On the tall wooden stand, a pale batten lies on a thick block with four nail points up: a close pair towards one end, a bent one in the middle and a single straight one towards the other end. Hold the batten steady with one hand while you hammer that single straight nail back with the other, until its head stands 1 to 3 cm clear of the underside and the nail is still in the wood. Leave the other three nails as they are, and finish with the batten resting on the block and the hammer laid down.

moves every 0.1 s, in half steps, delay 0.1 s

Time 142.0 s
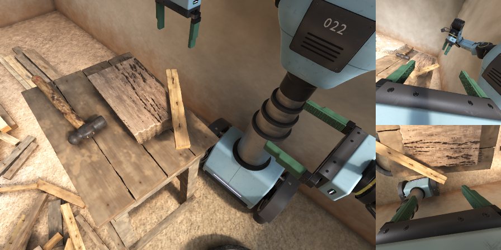C553 R501589393501600500424501565110e487560462 L554576310432508573570480568110e659601281

hold
R500494500e500494500 L500494500
R500482500e500482500 L500482500e500482500
R500468500e500468500 L500468500e500468500
R500466500e500466500 L500468500e500466500
R500478500e500474500 L500478500e501476502
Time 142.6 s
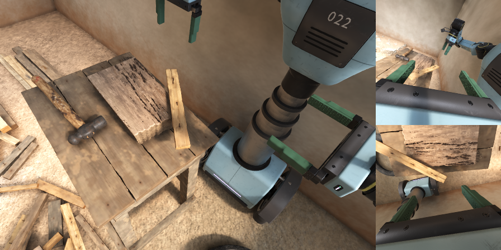C553 R501584393501600500424501565110e487556462 L554570310432508573570480568110e659598281

R500494500
hold
hold
hold
hold
R481504487491510491500 L488512503496504500480
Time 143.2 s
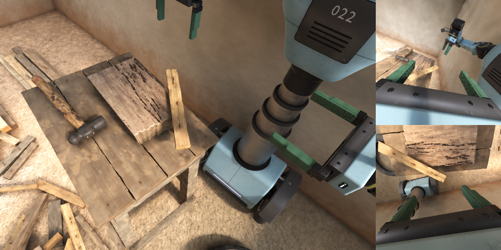C553 R501582393501600500424501565110e487553462 L554569310432508573570480568110e659595282

R460510472482522482500 L477526507490510498500
R443512463475530476500 L466536512486514498500
R435512456472534474500 L461540512483516497500
R428514452473538471500 L461544512483516497500
R424518448474540468500 L458546514483516497500
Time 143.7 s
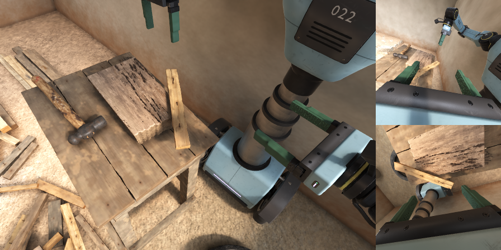C553 R490585386516597482441524577110e491543469 L548576312439516578576485563090e650595281

R421522447480542467500 L456548514483516497500
R421526447487542468500 L457548512480518496500
R421532445494542469500 L459548511480518496500
R422538444501542473500 L459546511483516497500
R425542445512544479500 L459546511483516497500
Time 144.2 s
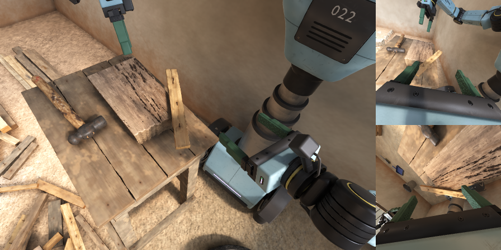C553 R469591371532585458484548586110e486562458 L536589316453531583586492551090e633593281

R429548448521544483500 L459546511481516498500
R434554450527544492500 L459546511481516498500
R437558452534542497500 L459548511481516498500
R444556456537540504500 L459546511481516498500
R450556460540540510500 L458546509482516495500
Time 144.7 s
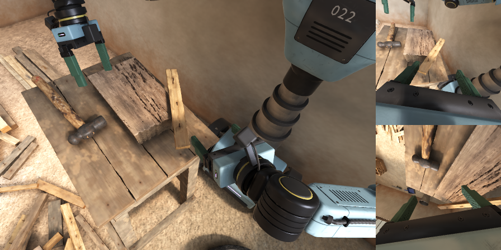C553 R450604357527589463526530592110e481572434 L525602319468546583593498538090e616589284

R455554466539538517500 L460544508483516497500
R458552467539534521500 L462540509484516499500
R462548472538532524500 L467536509486512498500
R466542474534528524500 L470534507486510498500
R473534480528522522500 L474530506488510497500
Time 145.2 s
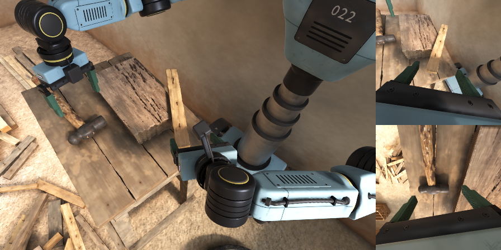C553 R438620348506599492555503584110e481571411 L515613321481558579597500523090e598582292

R479526483524518517500 L478524504490510498500
R488514488514512511500 L486514502
R496502495
L500500500498500501500
hold
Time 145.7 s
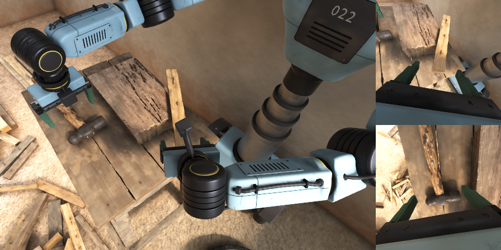C553 R433626344494599509566497575110e484570397 L510619322487564576599500517090e590578298

hold
hold
R504528498496498497460 L500526518500500500472
R507558497492498493460 L499550536
R509568496494498492460 L497554546499502498500
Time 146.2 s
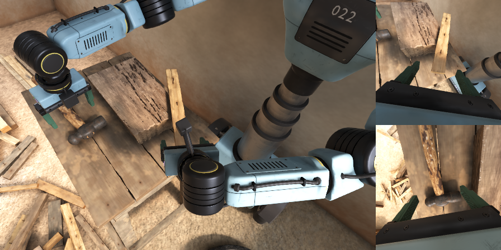C553 R434630344496600507565498576096e484571397 L510622325487564576599500517082e590579298

R510560493496498495467 L495544545
R510546493 L496532537500500500500
R508534494 L496524529
R505518496 L498514514
L500504504
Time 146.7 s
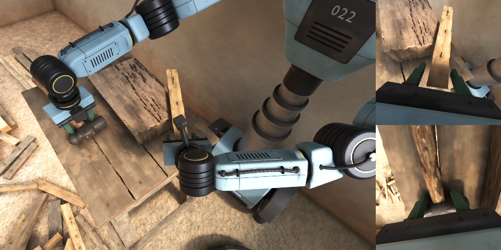C553 R436642342498600504565498576056e487576394 L509632335488564576599500516062e588584305

hold
R502504499499500498460 L499500498500500500460
R502504499499500498460 L500500500500500500460
R502504499502500499460 L498500501500500500460
R503504501502500499460 L500500500500500500460
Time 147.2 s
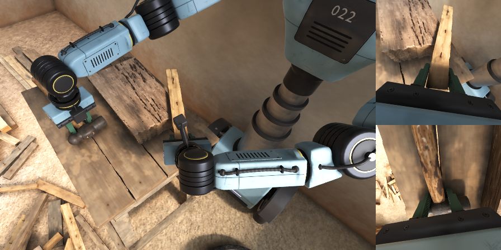C553 R435642342498600503565499576034e487576394 L509632335488564576599500516040e588584305

R503504501502500499500 L500500500500500500490
L500500500500500500490
L500500500500500500490
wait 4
R502488499495498504500 L490500502
R501470497489496510500e482506560 L483500506
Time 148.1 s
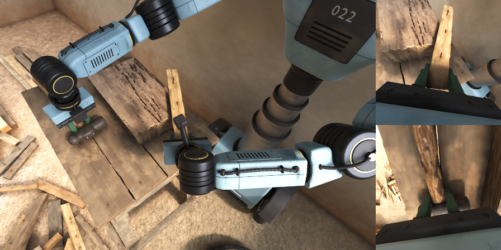C553 R436642342498600503565499576030e487576394 L509632335488564576599500516040e589584305

R499446498481496516500 L481500511
R505432497476498520500 L483500510
R514426498474498524500 L480500509
R519430498472498525500 L480500509
R524436500471500523500 L486500507
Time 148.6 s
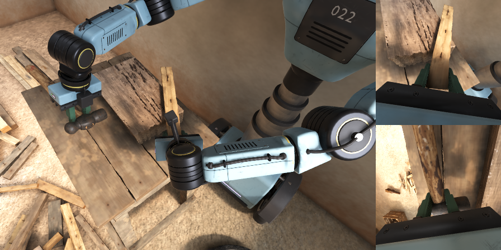C553 R438628342480597484561525575030e483578415 L504632337488564576599500516040e582579311

R526444499475500521500 L491500504
R517464499485498514500
hold
hold
hold
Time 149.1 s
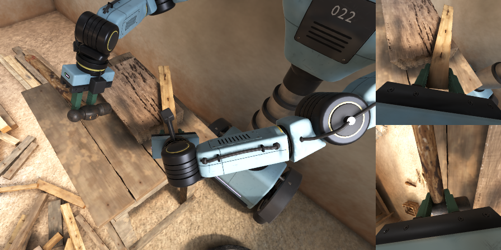C553 R442620342469590469556544570030e483578430 L502632338488564576599500516040e577575316

R509482500492500506500 L498500505500496500500
R517466499484500512500 L496500511500492500500
R525452501478500519500 L497500512500490500500
R529446501473498522500 L496500511500490500500
R536450501471498523500e508486558
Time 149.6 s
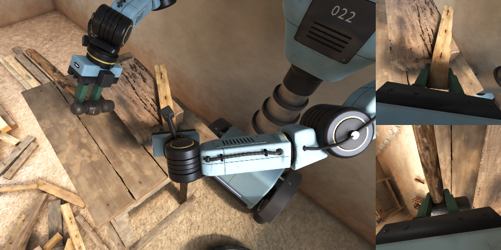C553 R446612342459581458551558563030e484577436 L501632340484565575598500521040e581580313

R543456502470500525500e511488555 L499500503
R553466504471500527500
R558474506472500525500 L501500502
R564480505472502525500
R569484505473504526500e534544524
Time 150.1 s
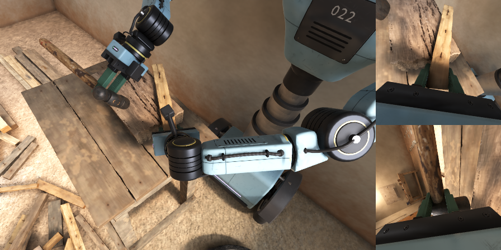C553 R459603343443555439535583543030e488576450 L501632341483565574597500523040e582581312

R573490505473504526500e552572520
R575492509472504525500e571590519
R576494510472504525500e592600516
R574494511473506526500e611600514
R567492510474506524500e621588511
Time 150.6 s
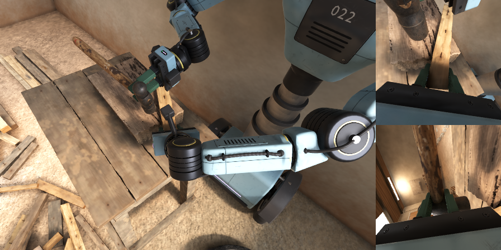C553 R479602345430523432516597517030e504596456 L501632341483565574597500523040e583581312

R560492509476504520500e624572509
R550494507482504518500e612552507
R540496505487502515500e592534503
R523496502e554518501
R507498501497500504500e518506500
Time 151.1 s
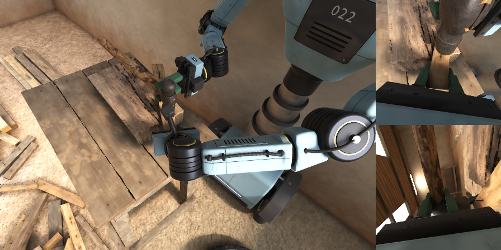C553 R492601348426500433500600500030e535614458 L501632341483565574597500523040e583581312

hold
R500498500
hold
hold
R517406521474500519500e586518499
R528346540456500532500e636524493
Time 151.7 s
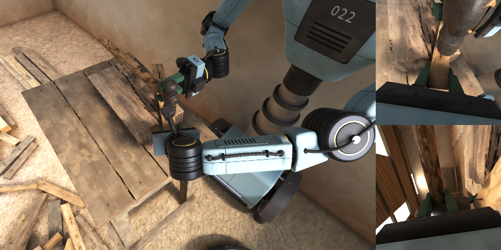C553 R493599348426497433498600497030e537614458 L501632341483564574597500523040e583581312

R507474519494502507500e572510497
R474658473543502470500e480502494
R465682464548502466500e455502488
R495532494508500494500e488500499
R526414521478498515500e548500508
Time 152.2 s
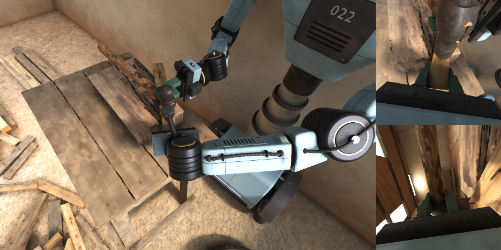C553 R490605348425503434502600503030e549618456 L501632341482564575597500523040e583581312

R533338531458498533500e622512477
R518388520471500523500e611512463
R486576485520502486500e506504488
R463702460553500462500e430504502
R481604483526500481500e460502504
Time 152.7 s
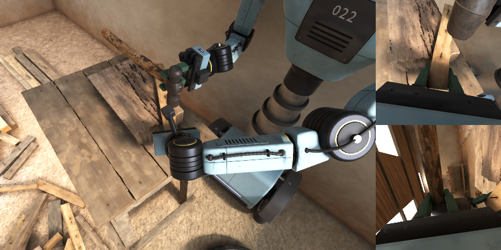C553 R493600349425497434498600498030e563619453 L501632341483565574597500523040e582581312

R514436515484500512500e522496505
R531362532465500530500e562496499
R525348530461498530500e578500474
R497518493503500496500e515502489
R468696460551502462500e429506505
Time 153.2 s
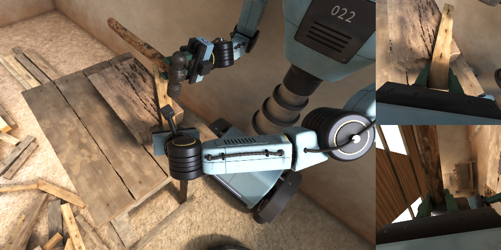C553 R495584353427479435487598483030e568619452 L501632341483565574597500523040e582581312

R475638474536500474500
R507462510493500508500
R531364532466500527500e564494499
R526342532457498531500e567496482
R496512495502500499500e494500501
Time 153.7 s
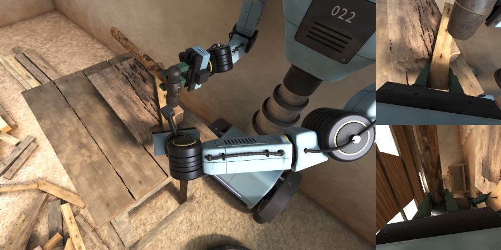C553 R494593351426488434492599491030e567619452 L501632341483565574597500523040e582581312

R468696460551502462500e415506512
R475638474536500474500e442504508
R507462510493500508500e512496506
R529364533466500527500e562494499
R527340534457498531500e584498471
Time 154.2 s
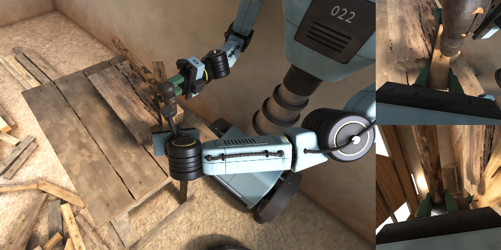C553 R493598350425494434496600495030e563619453 L501632341483565574597500523039e583581312

R501488502495500504500e527502487
R472666465544502468500e437506508
R467678463551502462500e410508507
R490520489519500489500e439502507
R511436508497500504500e471496509
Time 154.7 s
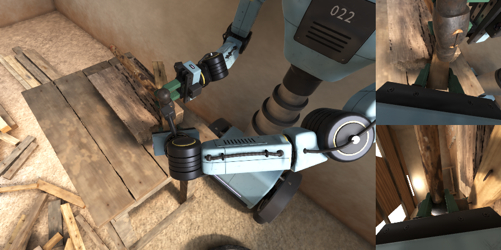C553 R490607347425506434504600505030e561620451 L501633341483565574597500523040e583582312

R508438507e491498504
R501482502497500504500
hold
hold
hold
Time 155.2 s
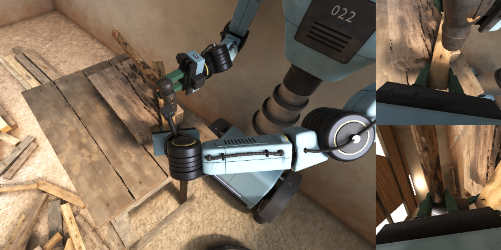C553 R492599349425502434501600503029e558620452 L501632341483565574597500523039e582581312

hold
Re513502494
R502498499e540506481
Re560508472
Re563506465
Re559502465
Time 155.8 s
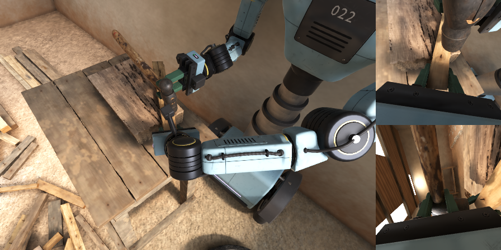C553 R492599348425502434501600503029e565621449 L501632341483565574597500523039e582581312

Re556498464
Re550498465
R503496501498500501500e544496468
R514448515478500519500 L500498500497500499500
R532380535451500546500 L500498500493500499500
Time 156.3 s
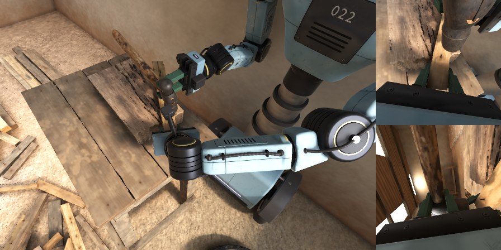C553 R492599349425502434501600502029e579620439 L501632341483565574597500523039e582581312

R526438527466500536500 L503498501493500499500
R489630481526500490500
R470692461549500468500 L499500498500500500500
R491550491514500491500
R519410522479500517500
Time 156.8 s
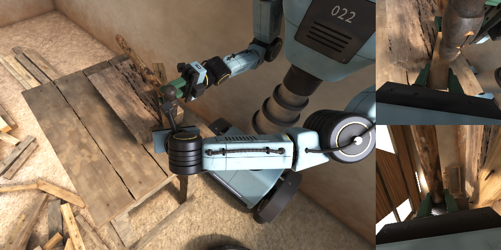C553 R492606349425492434491600498030e586618438 L501632341484568571597500523039e583581311

R532334534456498534500
R514412515475498517500
R481618474531500476500e476510505
R469690462552502464500
R491546495512502492500
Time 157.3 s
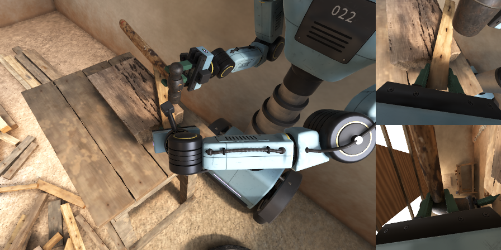C553 R494598351426484434486599492029e588618439 L501632341483568571597500523039e583581311

R519412522478500515500
R530336535458498533500
R512414516477498517500
R479620475532500478500
R469690462551502462500
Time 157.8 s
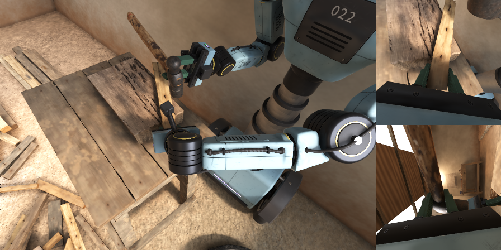C553 R496586354428471437478596481028e590617438 L501632341483568571597500523039e583581311

R494546492512500492500
R518402520476500518500
R530328535455500535500
R513414518476500518500
R479622475531500476500
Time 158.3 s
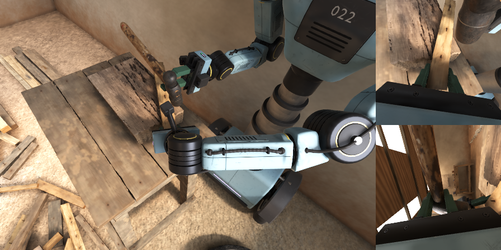C553 R496589353427473437479596483027e590617438 L501632341483568571597500523039e583581311

R467686458554500461500e452518510
R486530485524500484500e458514514
R505414506497502504500e477504513
R508424507e491502504
hold
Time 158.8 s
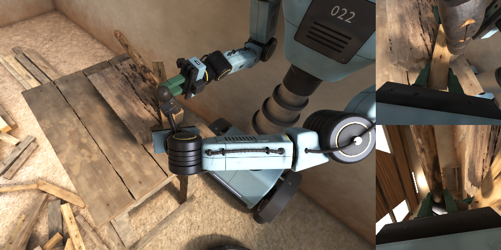C553 R493599350425495434492600501028e583619440 L501632341483568571597500523039e583581311

R498498501498500501500
R500496500
hold
hold
R476500496506496495500
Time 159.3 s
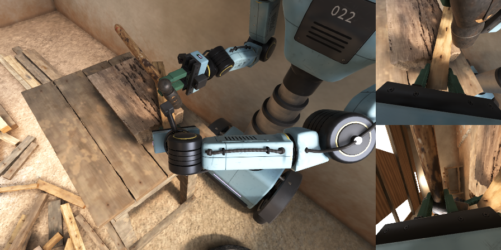C553 R493597350425493434492600499028e583619440 L501632341483568571597500523039e583581311

R450502493515492489500
R431504491521490483500
R426506489524490480500 L501500502
R421504489525490479500
R421504489525490479500
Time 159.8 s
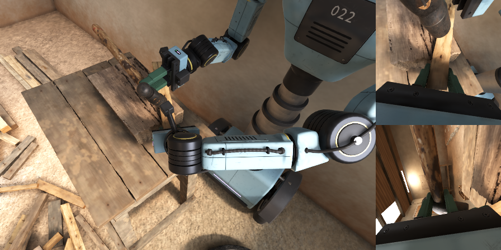C553 R480599347431513429504599513028e553622445 L501632341483568571597500523039e583581311

R424506490525492479500
R428508492525492479500
R435512493525492479500
R437516494525494479500
R445522495525496479500
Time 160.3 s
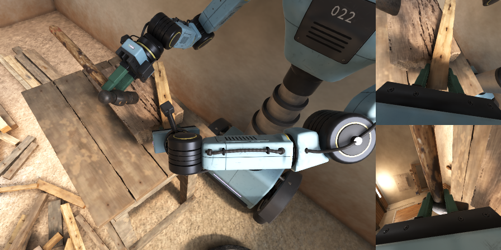C553 R460602344444544429522590538028e518613443 L501632341483568571597500523039e583582311

R449526495525496477500e434458474
R456530496525496477500
R460534499525498479500
R466540498525500479500
R471542499525500477500
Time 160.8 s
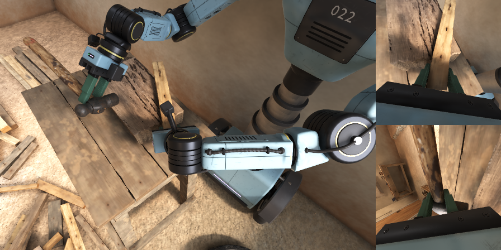C553 R446611342460570441537571560028e501603435 L501632341483568571597500523039e583581311

R473544499526500476500
R474544501527502478500
R474544501527502478500
R476546500526502476500
R480546501525502479500
